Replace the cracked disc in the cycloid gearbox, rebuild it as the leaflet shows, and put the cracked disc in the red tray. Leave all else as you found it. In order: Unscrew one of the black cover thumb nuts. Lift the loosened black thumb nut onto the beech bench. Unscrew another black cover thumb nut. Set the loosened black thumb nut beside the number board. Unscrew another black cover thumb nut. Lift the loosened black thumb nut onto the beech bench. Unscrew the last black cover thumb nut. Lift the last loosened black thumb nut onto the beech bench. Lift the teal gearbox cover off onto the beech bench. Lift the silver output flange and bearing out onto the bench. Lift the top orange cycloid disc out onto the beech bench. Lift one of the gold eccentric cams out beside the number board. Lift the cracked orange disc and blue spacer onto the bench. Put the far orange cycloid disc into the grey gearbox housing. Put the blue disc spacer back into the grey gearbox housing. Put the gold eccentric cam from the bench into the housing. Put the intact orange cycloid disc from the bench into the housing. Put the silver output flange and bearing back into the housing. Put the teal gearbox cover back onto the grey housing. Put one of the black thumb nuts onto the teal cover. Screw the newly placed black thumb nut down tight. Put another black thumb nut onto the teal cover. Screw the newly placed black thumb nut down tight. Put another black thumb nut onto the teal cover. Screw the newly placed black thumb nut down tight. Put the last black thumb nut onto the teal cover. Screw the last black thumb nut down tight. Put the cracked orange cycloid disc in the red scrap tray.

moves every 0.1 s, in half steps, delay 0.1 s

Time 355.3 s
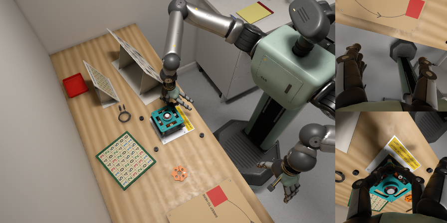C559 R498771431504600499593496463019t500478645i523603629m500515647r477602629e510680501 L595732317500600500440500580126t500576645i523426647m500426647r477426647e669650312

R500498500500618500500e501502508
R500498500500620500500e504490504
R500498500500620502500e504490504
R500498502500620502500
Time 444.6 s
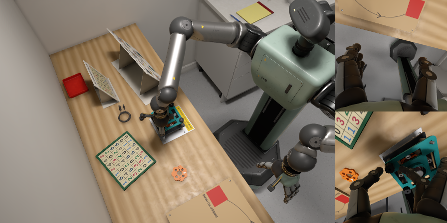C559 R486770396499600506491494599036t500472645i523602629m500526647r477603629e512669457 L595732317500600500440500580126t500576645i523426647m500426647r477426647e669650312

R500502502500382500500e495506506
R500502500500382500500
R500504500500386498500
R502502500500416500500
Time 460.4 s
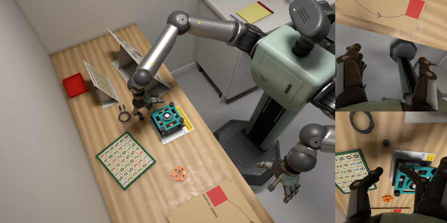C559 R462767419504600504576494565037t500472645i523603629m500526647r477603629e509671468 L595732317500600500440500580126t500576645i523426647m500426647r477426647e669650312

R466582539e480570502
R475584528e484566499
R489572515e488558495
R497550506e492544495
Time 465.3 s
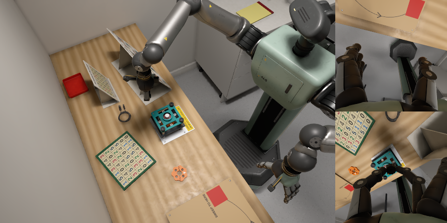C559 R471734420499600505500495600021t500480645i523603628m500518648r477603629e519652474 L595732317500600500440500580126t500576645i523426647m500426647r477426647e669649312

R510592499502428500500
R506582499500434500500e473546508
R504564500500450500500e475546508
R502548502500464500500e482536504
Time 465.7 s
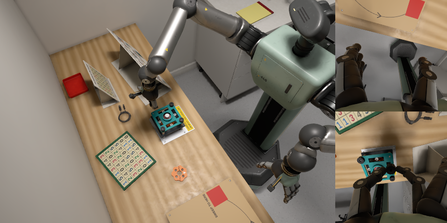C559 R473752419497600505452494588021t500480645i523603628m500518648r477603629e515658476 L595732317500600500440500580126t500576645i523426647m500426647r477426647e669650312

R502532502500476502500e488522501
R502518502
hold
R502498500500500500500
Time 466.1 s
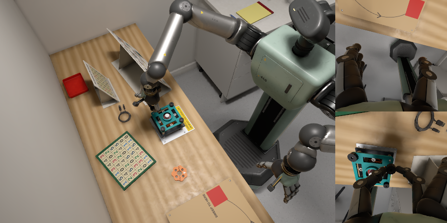C559 R473760419496600505436493577021t500480645i523603628m500518648r477603629e512664477 L595732317500600500440500580126t500576645i523426647m500426647r477426647e669649312

hold
hold
R504514502
R504530502e488526499
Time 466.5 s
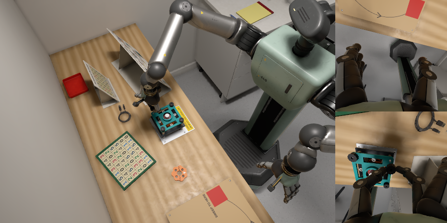C559 R473760419496600505436493576021t500480645i523603628m500518648r477603629e512664477 L595732317500600500440500580126t500576645i523426647m500426647r477426647e669650312

R502538502e484538501
R500536500
R502528500498500500500
R502518502
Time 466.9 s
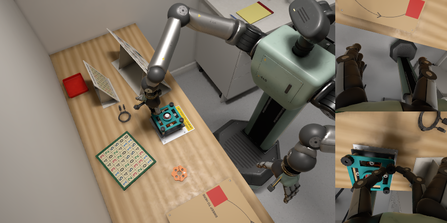C559 R473767419496600505436494577021t500480645i523603628m500518648r477603629e510669477 L594732317500600500440500580126t500576645i523426647m500426647r477426647e669650312

R504508502
hold
hold
R502500502
R502500502500508500500
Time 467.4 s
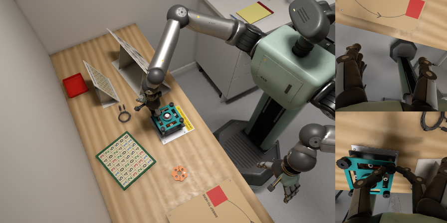C559 R473770419496600504436494577021t500480645i523603628m500518648r477603629e509671477 L595732317500600500440500580126t500576645i523426647m500426647r477426647e669650312

R502500502500548500500
R502500502500592500500
R500500502500614500500
R500500504500620500500
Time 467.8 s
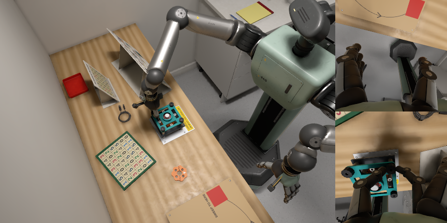C559 R473770419498600505466494594021t500480645i523603628m500518648r477603629e508673477 L595732317500600500440500580126t500576645i523426647m500426647r477426647e669650312

R502500504500618500500
R502500504500616500500e497508494
R502500504500620500500e500498496
R502498504500620500500t500499500
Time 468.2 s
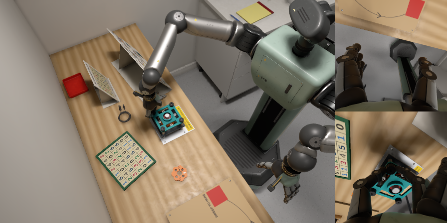C559 R473771419502600505551495586020t500480645i523603628m500518648r477603629e507677478 L595732317500600500440500580126t500576645i523426647m500426647r477426647e669650312

R502498504500618500500t500498500e497508506
R502500504500616500500
R502498502500620500500e497514514
R502498500498616500500t500501500r500501499
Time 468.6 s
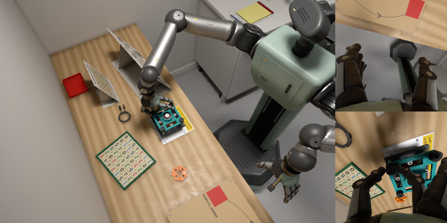C559 R474771420504600502599495514022t500478645i523603628m500517648r477603629e507679480 L595732317500600500440500580126t500576645i523426647m500426647r477426647e669649312

R502498498498618500500e501502512
R500498498500620500500
R500496498500618500500
R500500500500618500500e497516512
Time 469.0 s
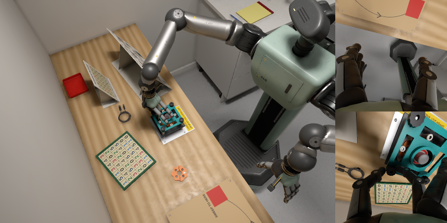C559 R474770420504600497574496433022t500478645i523603628m500518648r477604628e507680484 L595732317500600500440500580126t500576645i523426647m500426647r477426647e669650312

R500498502500616500500e501498508
R500498502500616502500
R502498502500616502500e500500500
R502500502500618500500e501494494
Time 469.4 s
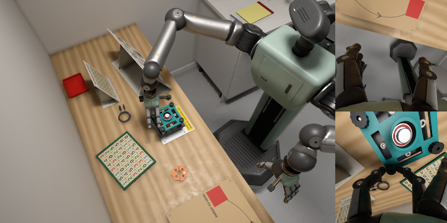C559 R474770419500600496497496400022t500478645i523603628m500518648r477604628e506682487 L595732317500600500440500580126t500576645i523426647m500426647r477426647e669650312

R500498502500618500500e501490490
R500500502500618500500e501490488
R500498502500618500500
R502498502500612500500e497506486
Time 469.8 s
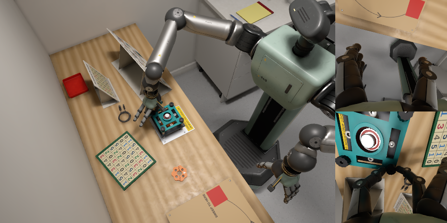C559 R474771419496600497421495439022t500478645i523603628m500518648r477604628e507680486 L595732316500600500440500580126t500576645i523426647m500426647r477426647e669650312

R502500504500574502500
R502498504500528502500t500501499
Rt500502499
hold
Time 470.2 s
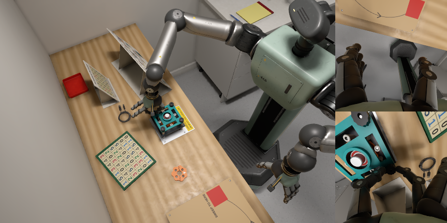C559 R474771419494600500401494490022t500478645i523603628m500518648r477604628e506681485 L594732317500600500440500580126t500576645i523426647m500426647r477426647e669650312

Rm500496499
Rt500501500m500499500
R502498504502494500500t500499500m500501500
R500498504502454500500
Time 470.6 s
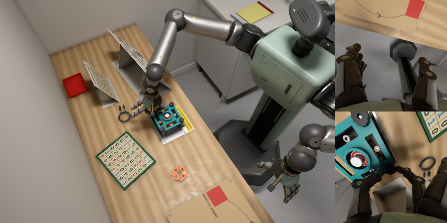C559 R474771419494600500401494489022t500479645i523603628m500519648r477604628e506681485 L595732317500600500440500580126t500576645i523426647m500426647r477426647e669650312

R498496502500408500500t500498500m500501500
R500494500500386500500t500498500m500501500e504486502
R502492500500380500500t500496500m500503500
R504494498500380500500t500494500m500507499e505482494
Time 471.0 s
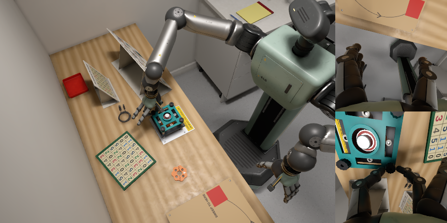C559 R473770419495600497428495431025t500477645i523603628m500520648r477604628e507680486 L594732317500600500440500580126t500576645i523426647m500426647r477426647e669650312

R504496498500380500500t500494500m500507499r500499501
R504496500500380500500t500497500i500499501m500505499
R504498500500382500500e504480482
R504498502500382500500t500501500
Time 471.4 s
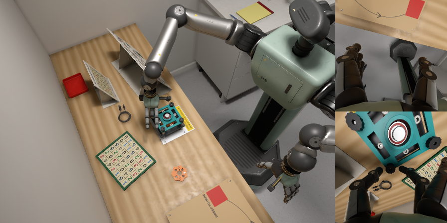C559 R474769419500600495509495401037t500472645i523603629m500526647r477603628e508676485 L595732317500600500440500580126t500576645i523426647m500426647r477426647e669650312

R504498500500380500500
R504500502500382500500
R502498502500384500500m500499500
R502498502500388500500e500498478
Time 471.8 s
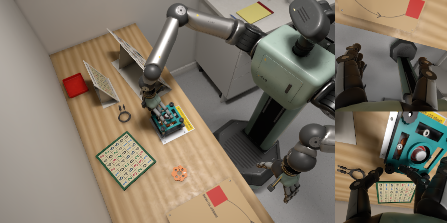C559 R474770419504600498583495444037t500472645i523603629m500527647r477603629e509672481 L595732317500600500440500580126t500576645i523426647m500426647r477426647e669649312

R504498502500386500500
R504500504500388500500e499502484
R502498502500384502500
R502500504500382500500e497506486
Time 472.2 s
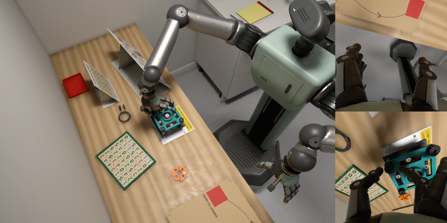C559 R474770420505600502596495526036t500472645i523603629m500526647r477603629e509671478 L595732317500600500440500580126t500576645i523426647m500426647r477426647e669650312

R500496502500382500500
R500500504500380500500e499504490
R500498502500380500500
R502498502500382500500e498502496
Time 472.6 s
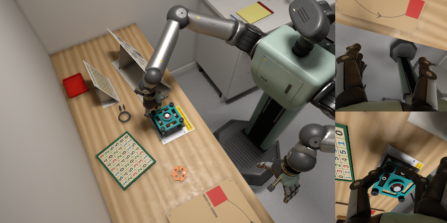C559 R474770420502600506541494591036t500472645i523603629m500526647r477603629e509671476 L595732317500600500440500580126t500576645i523426647m500426647r477426647e669650312

R500496500500382500500
R500502502500382500500e498506504
R500502500498382500500e497510510
R500504500500380500500e497510512
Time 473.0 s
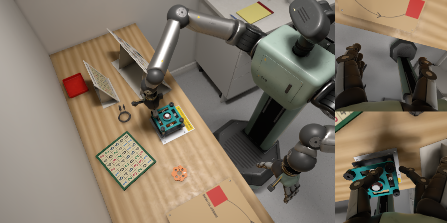C559 R474770420497600506456494589036t500472645i523603629m500526647r477603629e509670476 L595732317500600500440500580126t500576645i523426647m500426647r477426647e669649312

R500502500500382502500
R502502500500418500500
R502498500500466500500
R502498502500492500500
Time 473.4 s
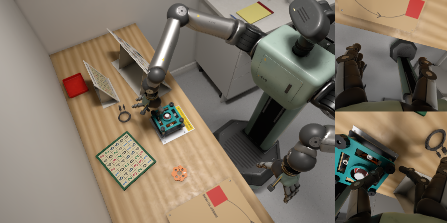C559 R473771420495600503408494539036t500472645i523603629m500526647r477603629e509670479 L595732317500600500440500580126t500576645i523426647m500426647r477426647e669649312

hold
Rt500503500i500501499m500497500
Rt500506500m500487500
Rt500506500
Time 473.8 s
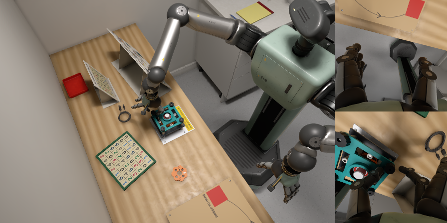C559 R473771420495600503408494538033t500473645i523603629m500524647r477603629e509670479 L595732317500600500440500580126t500576645i523426647m500426647r477426647e669650312

hold
R502498500
Rt500504500m500493498
Rt500506499m500490497
Rt500507499m500487496
Rt500508498m500485494
Rt500508497m500483493
Rt500509496m500483492
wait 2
R502498500500548500500
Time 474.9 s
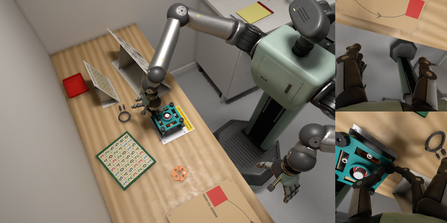C559 R473771420495600503408494539019t500478645i523603628m500515647r477603629e509670479 L594732317500600500440500580126t500576645i523426647m500426647r477426647e669650312

R504498500500598500500
R502498500500620500500
R502498500500620500500
R502498502500620502500t500501500m500498500e495518493
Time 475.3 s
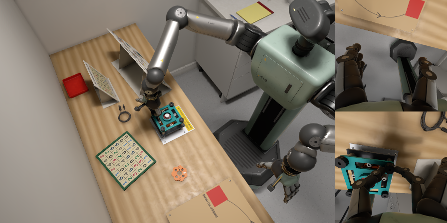C559 R473771420497600505443494582019t500478645i523603628m500515647r477603629e508674478 L595732317500600500440500580126t500576645i523426647m500426647r477426647e669649312

R502498502500620502500t500502500m500497499
R502498502500620500500t500504500m500495499e497512494
R502498502500620500500t500506500m500492498e499504494
R502498502500622500500t500508499m500490497
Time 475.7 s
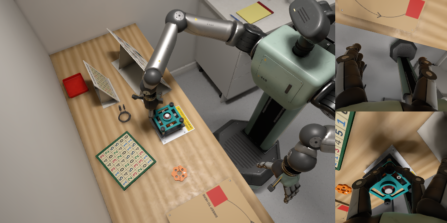C559 R474771420501600506527494596021t500477645i523603628m500516647r477603629e507677478 L595732317500600500440500580126t500576645i523426647m500426647r477426647e669650312

R502500502500618500500t500509498m500488496e498506502
R502500502500618500500t500510497m500486495
R502498502500620500500e497508506
R502500504500620500500e499504508
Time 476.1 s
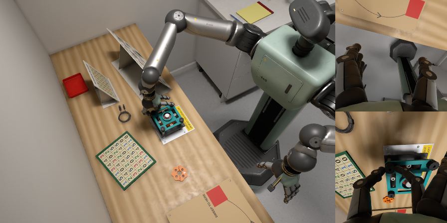C559 R474771419504600502592495539020t500478646i523603628m500515648r477603629e507678479 L595732317500600500440500580126t500576645i523426647m500426647r477426647e669649312

R502498504500618500500t500502498m500497498
R502498504500622498500m500495497e497516514
R502500504500620498500t500504496m500494496
R502498504500618500500t500506496m500491496e501500510
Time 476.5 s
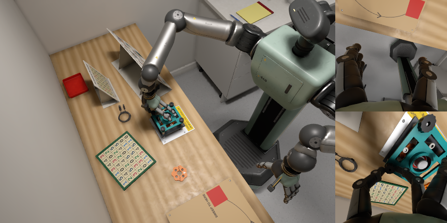C559 R474771419504600498588495453021t500477645i523603628m500516647r477603629e506680483 L595732317500600500440500580126t500576645i523426647m500426647r477426647e669650312

R502498502500620500500t500507496m500489495
R500496500500622500500t500508498m500486495
R498498502500620500500e500504504
R500496502500620500500t500500502m500497500e502492498
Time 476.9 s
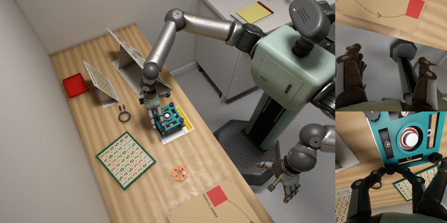C559 R474771419501600496519496402020t500478643i523603628m500516646r477603629e506682486 L595732317500600500440500580126t500576645i523426647m500426647r477426647e669650312

R500496502500620500500t500500503m500495500e501494494
R500498504500618500500t500501503m500492499e501494492
R500500504500620500500t500502502m500488498
R500500504500618500500t500504501m500486496e499494484
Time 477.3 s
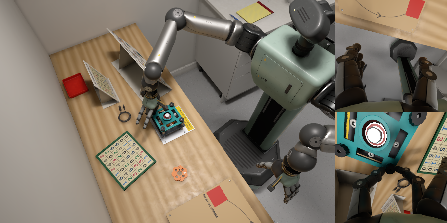C559 R473771419496600497436495423021t500477646i523603628m500516648r477603629e507681486 L595732317500600500440500580126t500576645i523426647m500426647r477426647e669650312

R502500504500612500500t500505499m500484495
R504500504500568500500t500507496m500484493
R504502504500524500500
hold
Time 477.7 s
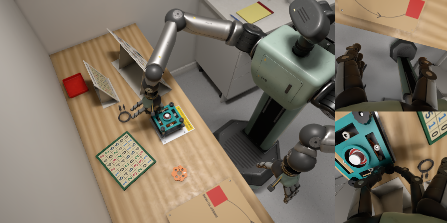C559 R473771419494600500401494486019t500477647i523603628m500514648r477603629e506681484 L595732317500600500440500580126t500576645i523426647m500426647r477426647e669650312

Rt500503498m500499498
hold
Rt500501500m500499500
R502498502500492500500t500499501m500498501e501494492
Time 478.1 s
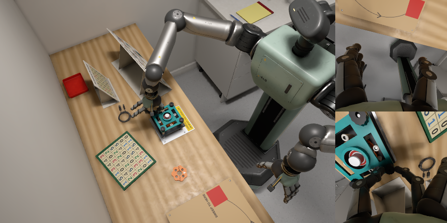C559 R473771419494600500401494488021t500477645i523603628m500516647r477603629e506681484 L595732317500600500440500580126t500576645i523426647m500426647r477426647e669650312

R502496502500450500500m500498501e502490496
R502494500500406500500t500498500m500499500
R504494500500386500500m500500499e504484500
R504494498500380500500t500496500m500501499
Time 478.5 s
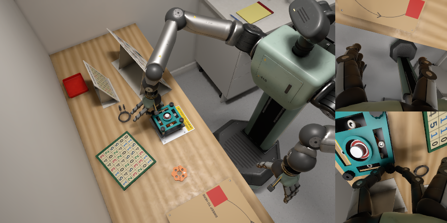C559 R473770419495600499411495455023t500476646i523603628m500517649r477603629e507679485 L595732317500600500440500580126t500576645i523426647m500426647r477426647e669650312

R504494498500382500500t500494500m500506498
R504496498500384500500t500493499m500512497e505482490
R504496500498380500500t500495499i500499501m500510498
R504496500500380500500t500499499m500505499
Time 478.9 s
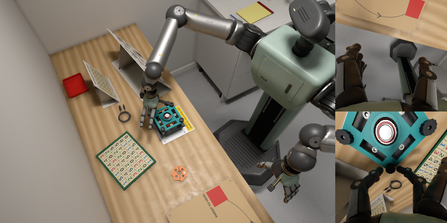C559 R474770419498600496478496402033t500471646i523603628m500522647r477603629e508676485 L595732317500600500440500580126t500576645i523426647m500426647r477426647e669650312

R504498502500382500500t500501500m500500501e504482476
R504498502500386500500t500503500e502490480
R504498502500388500500
R502500502500388500500e498502480
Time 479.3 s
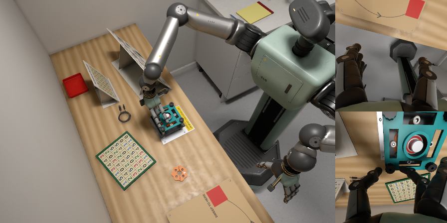C559 R474769419503600497562496421039t500470645i523603629m500527647r477603629e509672482 L595732317500600500440500580126t500576645i523426647m500426647r477426647e669650312

R502498502500386500500
R504500502500382500500e500500482
R502498502500382500500
R502498504500382500500e500502482
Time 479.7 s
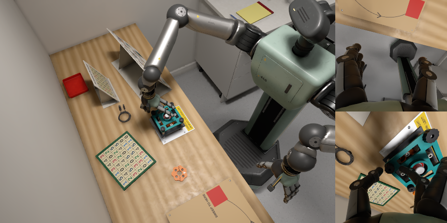C559 R474770419505600500600495495037t500472645i523603629m500526647r477603629e509672479 L595732317500600500440500580126t500576645i523426647m500426647r477426647e669650312

R502496502498382502500e497506488
R502500502500382500500
R500500502500384500500e499500486
R500498502500382500500
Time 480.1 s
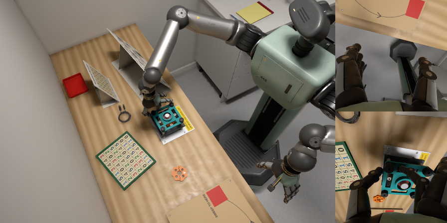C559 R474770420503600505567494574037t500472645i523603629m500526647r477603629e509671476 L595732317500600500440500580126t500576645i523426647m500426647r477426647e669650312

R500498502500380500500e500502498
R500496502500382502500
R502500502500382500500e497508508
R500502500500380500500
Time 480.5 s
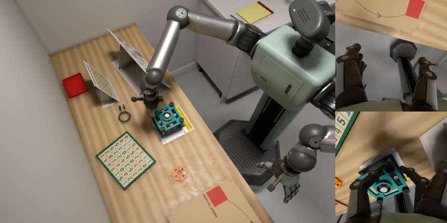C559 R473770420499600506486494599037t500472645i523603629m500526647r477603629e509670476 L595732317500600500440500580126t500576645i523426647m500426647r477426647e669650312

R500506502500382500500e497506508
R500502500498386500500
R502502500500422500500e499504506
hold
